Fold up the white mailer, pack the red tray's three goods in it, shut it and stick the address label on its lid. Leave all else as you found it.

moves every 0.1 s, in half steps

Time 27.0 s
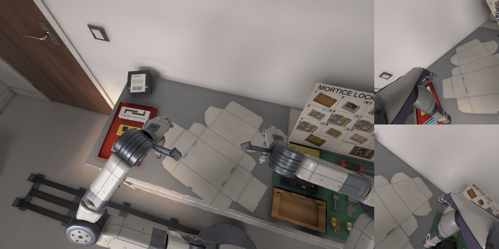C564 R562683312500600500529500596096t515488623i521606624m504606625r487607622l472604602e630657260 L473668315500600500471500404096t515512623i521394624m504394625r487393622l472396602e417671249

hold
R500498500 L500498500
R500492500e500492500 L500492500e500492500
R500482500e500482500 L500482500e500482500
R500472500e500472500 L500472500e500474500
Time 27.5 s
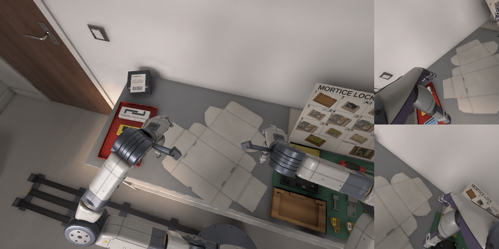C564 R562681312500600500529500596096t515488623i521606624m504606625r487607622l472604602e630656260 L473666315500600500471500404096t515512623i521394624m504394625r487393622l472396602e417669249

R500466500e500466500 L500466500e500466500
R500460500e500460500 L500460500e500460500
R500452500e498456498 L500452500e502452498
R500450500e498456498 L500450500e504452498
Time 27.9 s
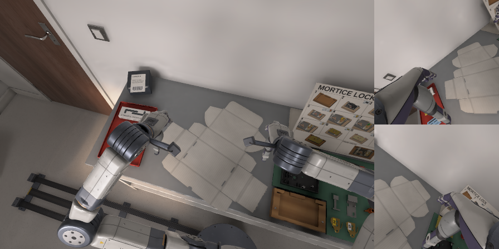C564 R562673312500600500529500596096t515488623i521606624m504606625r487607622l472604602e630647260 L473657315500600500471500404096t515512623i521394624m504394625r487393622l472396602e418661249

R500454500e498458500 L500454498e502456500
R500460500e500460500 L500460500e500460500
R500462500e500460500 L500462500e500460500
R500464500e502462500 L500464500e500462500
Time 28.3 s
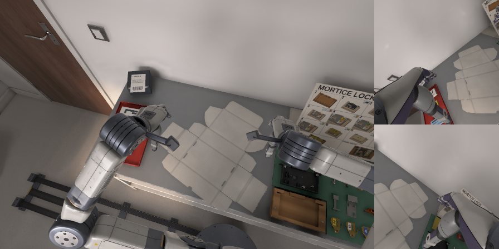C564 R562663312500600500529500596096t515488623i521606624m504606625r487607622l472604602e630638260 L473648315500600500471500404096t515512623i521394624m504394625r487393622l472396602e418651249

R500460500e500460500 L500460500e500460500
R500462500e500462500 L500460500e500462500
R500462500e500462500 L500462500e500462500
R500464500e500462500 L500464500e500464500
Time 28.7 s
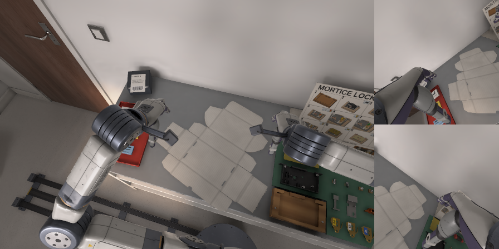C564 R562655312500600500529500596096t515488623i521606624m504606625r487607622l472604602e630630260 L473639315500600500471500404096t515512623i521394624m504394625r487393622l472396602e418643249

R500462500e500462500 L500462500e500462500
R500462500e500462500 L500462500e500462500
R500462500e500462500 L500462500e500462500
R500462500e500462500 L500462500e500462500
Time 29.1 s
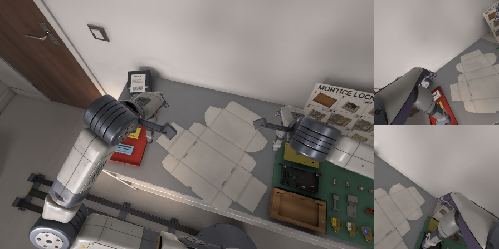C564 R562646312500600500529500596096t515488623i521606624m504606625r487607622l472604602e630621260 L473631315500600500471500404096t515512623i521394624m504394625r487393622l472396602e418635249

R500462500e500462500 L500462500e500462500
R500462500e500462502 L500462500e500462500
R500464500e502462502 L500464500e498464500
R500460500e500458500 L500462500e498460500
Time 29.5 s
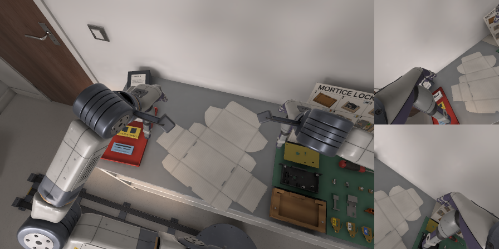C564 R562638312500600500529500596096t515488623i521606624m504606625r487607622l472604602e630613260 L473622315500600500471500404096t515512623i521394624m504394625r487393622l472396602e418626249

R500458500e500458500 L500458500e500458500
R500458500e500458500 L500458500e500458500
R500458500e500458500 L500456500e500458500
R500460500e500458500 L500460500e500460500
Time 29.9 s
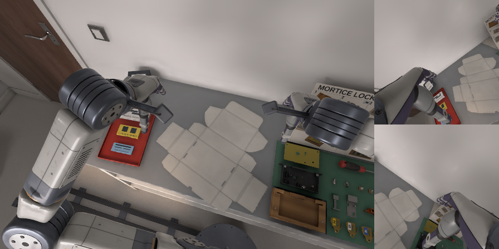C564 R562629312500600500529500596096t515488623i521606624m504606625r487607622l472604602e630604260 L473613315500600500471500404096t515512623i521394624m504394625r487393622l472396602e418617249

R500460500e500460500 L500462500e500460500
R500460500e500460500 L500460500e500460500
R500460500e500460500 L500458500e500460500
R500460500e500460500 L500460500e500460500
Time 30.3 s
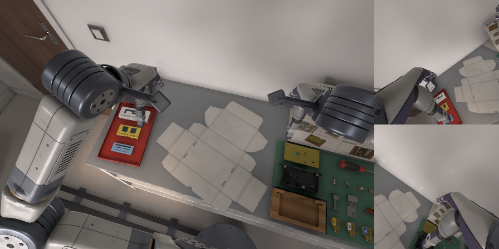C564 R562620312500600500529500596096t515488623i521606624m504606625r487607622l472604602e630595260 L473605315500600500471500404096t515512623i521394624m504394625r487393622l472396602e418608249

R500462500e502462502 L500464500e498464500
R500470500e504464502 L500470500e496470502
R500480500e502472502 L500478500e496478502
R500488500 L500488500
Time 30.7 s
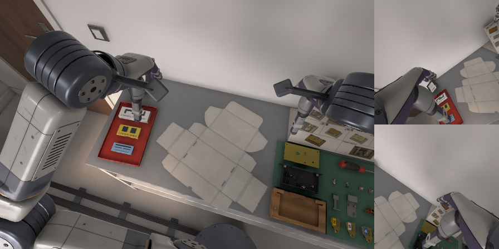C564 R562614312500600500530500596096t515488623i521606624m504606625r487607622l472604602e630588260 L473598315500600500471500404096t515512623i521394624m504394625r487393622l472396602e417602249

hold
hold
hold
hold
B500501499
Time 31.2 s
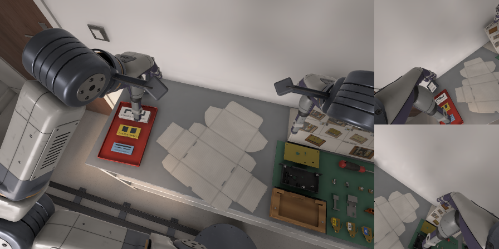C564 R562613312500600500529500596096t515488623i521606624m504606625r487607622l472604602e630587260 L473598315500600500471500404096t515512623i521394624m504394625r487393622l472396602e417601249

B500506497
B500515493
B500524488
B499532484
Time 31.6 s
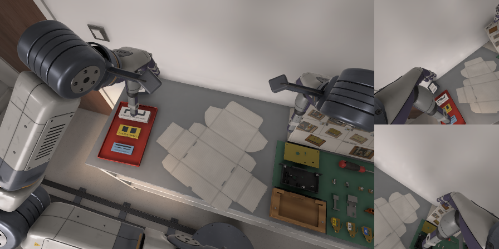C564 R559613314500600500532500595096t515488623i521606624m504606625r487607622l472604602e626587260 L470597318500600500468500405096t515512623i521394624m504394625r487393622l472396602e413601253

B499540481
B499547477
B497553473
B495558471
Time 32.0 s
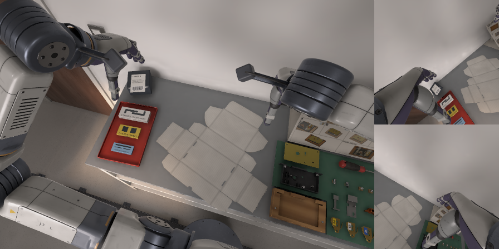C564 R547613318500600500539500592096t515488623i521606624m504606625r487607622l472604602e612587260 L458597329500600500461500408096t515512623i521394624m504394625r487393622l472396602e399601267

B494563469
B493567467
B491567466
B488569465
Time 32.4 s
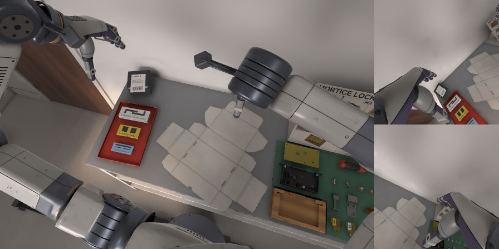C564 R530613323500600500548500588096t515488623i521606624m504606625r487607622l472604602e590587258 L443598343500600500452500412096t515512623i521394624m504394625r487393622l472396602e378601287

B486569465
B485568466
B485564467
B483561468
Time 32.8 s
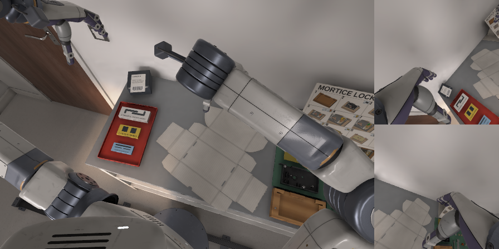C564 R513613326500600500557500582096t515488623i521606624m504606625r487607622l472604602e566587257 L428597355500600500443500418096t515512623i521394624m504394625r487393622l472396602e358601307

B482556471
B483551473
B485544477
B487537480
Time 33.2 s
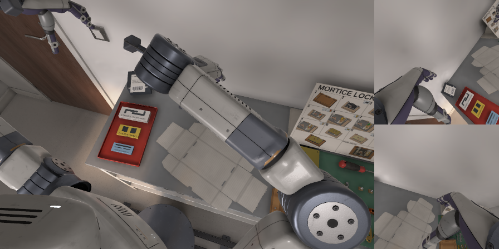C564 R499613328500600500563500578096t515488623i521606624m504606625r487607622l472604602e546587255 L417597363500600500437500422096t515512623i521394624m504394625r487393622l472396602e344601322

B488530484
B490522488
B494515492
hold
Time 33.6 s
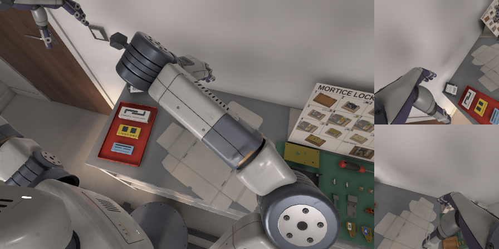C564 R494613329500600500565500576096t515488623i521606624m504606625r487607622l472604602e536587254 L413598367500600500435500424096t515512623i521394624m504394625r487393622l472396602e337601329

hold
hold
hold
hold
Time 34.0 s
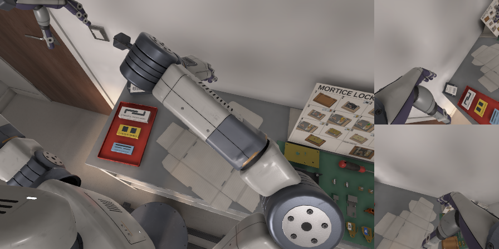C564 R495613329500600500565500576096t515488623i521606624m504606625r487607622l472604602e536587254 L414597366500600500435500424096t515512623i521394624m504394625r487393622l472396602e337601329

hold
hold
hold
hold
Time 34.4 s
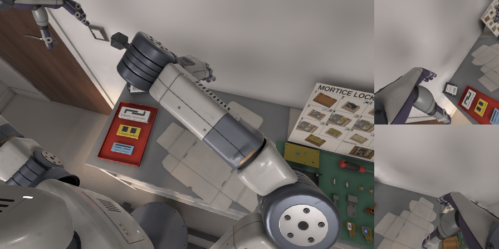C564 R495613329500600500565500576096t515488623i521606624m504606625r487607622l472604602e536587254 L413598367500600500435500424096t515512623i521394624m504394625r487393622l472396602e337601329

hold
hold
L498502502
L497510506498498498500
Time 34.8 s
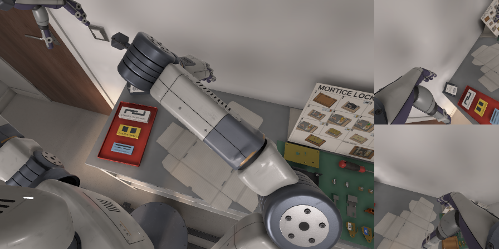C564 R495613329500600500565500576096t515488623i521606624m504606625r487607622l472604602e536587254 L413598367500600500435500424096t515512623i521394624m504394625r487393622l472396602e337601329

L497520512496496496500
L496530521495496494500e493526505
L497544527493494493500e491534505
L499558530491494491500e491544509
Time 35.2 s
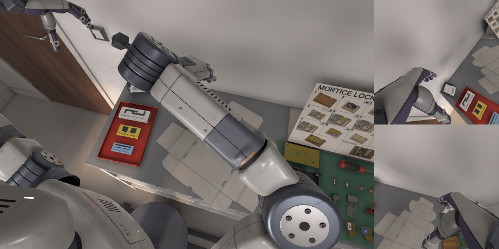C564 R495613329500600500565500576096t515488623i521606624m504606625r487607622l472604602e536587254 L413606371505600495438499422096t515512623i521394624m504394625r487393622l472396602e335607330

L504570534487494489500e493554513
L510580533487494489500e498560516
L520592530485494490500e500570518
L533602524484496488500e505576524
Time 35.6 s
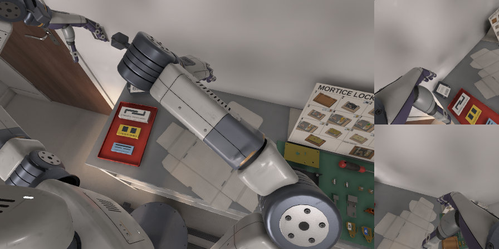C564 R495613329500600500565500576096t515488623i521606624m504606625r487607622l472604602e536587254 L416624378513598484441495419096t515512623i521394624m504394625r487393622l472396602e334620334

L548608517484500488500e515580524
L563610507485504490500e523582528
L568616498487508495500e527578525
L573618490496512502500e535572526
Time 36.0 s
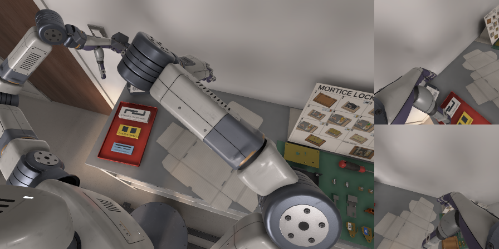C564 R495613329500600500565500576096t515488623i521606624m504606625r487607622l472604602e536587254 L430649378518595474437490423096t515512623i521394624m504394625r487393622l472396602e339637339

L572614480503516508500e541562525
L577606467507520509500e543556523
L581602454509524509500e547552523
L584592444511528507500e549546523
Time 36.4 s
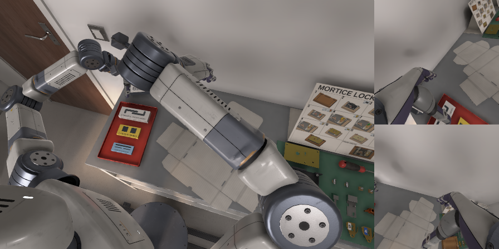C564 R495613329500600500565500576096t515488623i521606624m504606625r487607622l472604602e536587254 L447672370507597477426490433096t515512623i521394624m504394625r487393622l472396602e349650344

L583580438513530507500e553538524
L581570430515530504500e555536522
L578560427514532502500e555532520
L570550423514532500500e550528516
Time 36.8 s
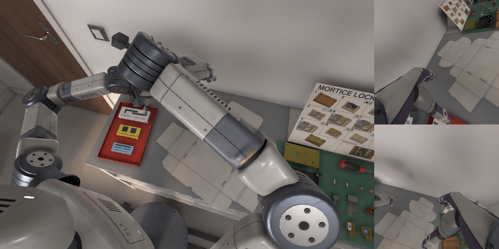C564 R495613329500600500565500576096t515488623i521606624m504606625r487607622l472604602e536587254 L464686356500599486413493451096t515512623i521394624m504394625r487393622l472396602e361658349

L560540427514530498500e548520515
L552534430512528499500e546516513
L545526436512524499500e542510513
L536518444510522497500e535510508
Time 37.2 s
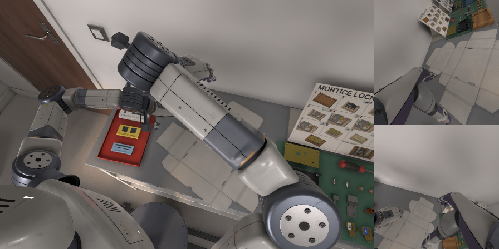C564 R495613329500600500565500576096t515488623i521606624m504606625r487607622l472604602e536587254 L474693341499600496405498469096t515512623i521394624m504394625r487393622l472396602e371662352

L527514453508518497500e529508507
L518510466506514497500e521504504
L512508479504508500500e515500504
L507504487502504500500
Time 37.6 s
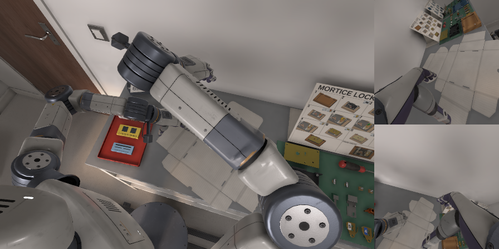C564 R495613329500600500565500576096t515488623i521606624m504606625r487607622l472604602e536587254 L478695335500600500402500478096t515512623i521394624m504394625r487393622l472396602e376663353

hold
hold
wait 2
R496502500500500502500
R490506503503500508500
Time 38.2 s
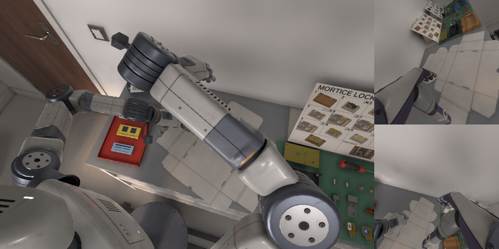C564 R494613329499600500565501576096t515488623i521606624m504606625r487607622l472604602e536587254 L478695335500600500402500478096t515512623i521394624m504394625r487393622l472396602e377663354

R482512504502498516500e506506497
R476518501501496524500e513510494
R468524498498494534500e519518494
R459526495497494545500e527528493
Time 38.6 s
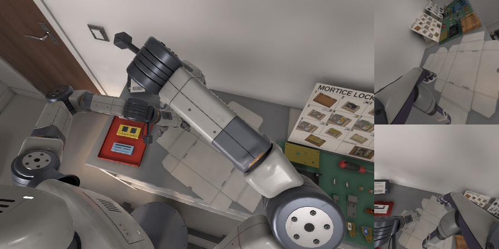C564 R487618329478598500561514578096t515488623i521606624m504606625r487607622l472604602e539590253 L478695335500600500402500478096t515512623i521394624m504394625r487393622l472396602e377663354

R453522493498494553500e531534490
R447516490497494561500e535540488
R440508485494498571500e537546486
R439494481493502577500e538550481
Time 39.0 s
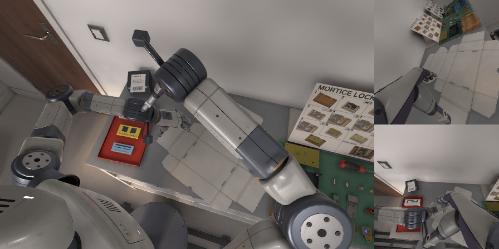C564 R473620326435576496545543578096t515488623i521606624m504606625r487607622l472604602e546598251 L478695335500600500402500478096t515512623i521394624m504394625r487393622l472396602e377663353

R441478477490504586500e540556479
R451458477485508592500e539560475
R465440480481512597500e539564471
R486426483475516601500e538568465
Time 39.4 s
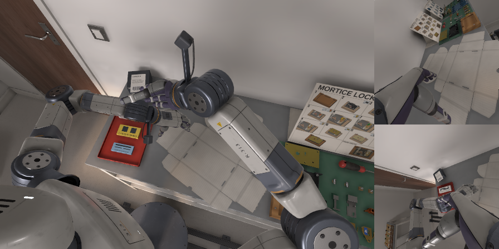C564 R462607322402517497510571569096t515488623i521606624m504606625r487607622l472604602e554610246 L478695335500600500402500478096t515512623i521394624m504394625r487393622l472396602e377663353

R513416490470520608500e537568457
R544414501464524611500e535574454
R576418511459528613500e529576454
R605434522453530612500e527576451
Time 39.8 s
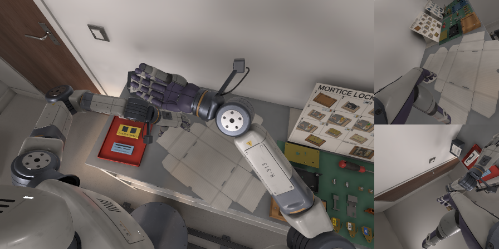C564 R474586324421442522459575551096t515488623i521606624m504606625r487607622l472604602e561625236 L478695335500600500402500478096t515512623i521394624m504394625r487393622l472396602e376663353

R630458529449530613500e522568443
R653490535445532613500e517566440
R667526535440534612500e513566436
R668564529438534608500
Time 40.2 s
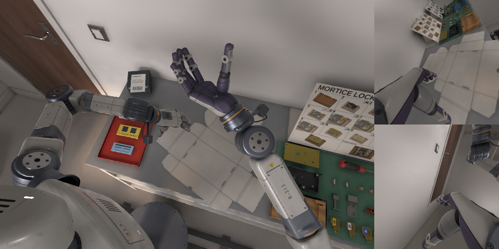C564 R510586332493423564418541541096t515488623i521606624m504606625r487607622l472604602e565639224 L478695335500600500402500478096t515512623i521394624m504394625r487393622l472396602e377663353

R663600517438534604500
R650632505435534602500e500552434
R630656489435534596500e497548436
R603672470434534588500e495538436
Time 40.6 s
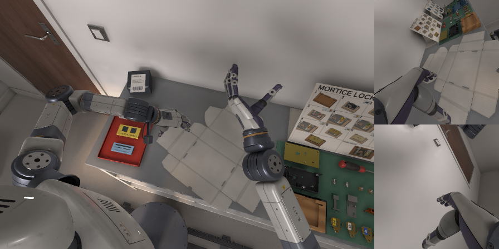C564 R543618333552479583415500553096t515488623i521606624m504606625r487607622l472604602e566650209 L478695335500600500402500478096t515512623i521394624m504394625r487393622l472396602e376663353

R581680448433534584500e493528436
R555676433437532582500e493520436
R536668425442532587500
R521656419446534593500
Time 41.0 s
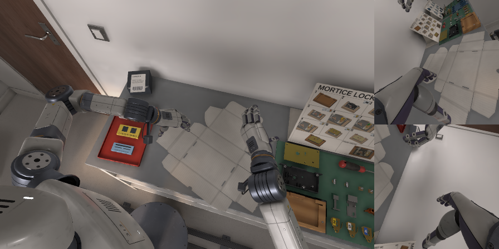C564 R554658317559553561438480576096t515488623i521606624m504606625r487607622l472604602e564655195 L478695335500600500402500478096t515512623i521394624m504394625r487393622l472396602e377663353

R508638416452536588500
R494616416455536578500
R487594419459534567500
R481578424462532557500
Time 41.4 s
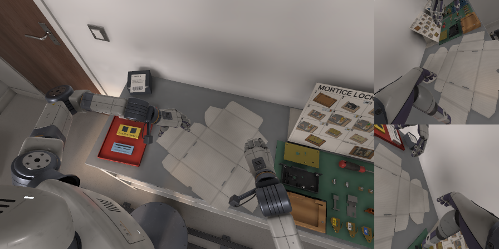C564 R552684298529592526473482594096t515488623i521606624m504606625r487607622l472604602e562655184 L478695335500600500402500478096t515512623i521394624m504394625r487393622l472396602e377663353

R480562432467528548500
R481548442470526540500
R485534453477520531500
R486524467484514522500
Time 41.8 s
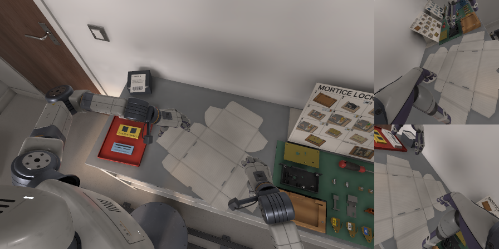C564 R547694285504600504493496600096t515488623i521606624m504606625r487607622l472604602e561654179 L478695335500600500402500478096t515512623i521394624m504394625r487393622l472396602e377663353

R492514479489510513500
R495506491493504507500
hold
R500500502500500500500
